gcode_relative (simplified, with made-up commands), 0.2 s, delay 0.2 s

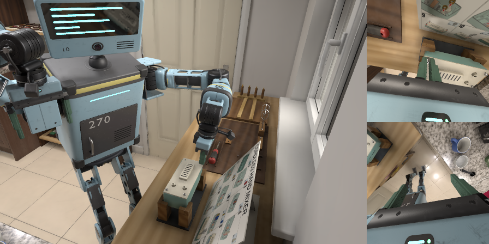R 328 -281 417, 0 0 -100, 0 -100 0, 110. L 480 179 155, -8 -4 -100, 48 -88 -1, 7. Base. Camera 990 -383 760, -64 58 -50, 66 75 2

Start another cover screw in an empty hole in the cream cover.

T2 G91 G1 X-1.5 Y0.3 Z-2.5 A0.0 B0.0 C0.0 S0.4
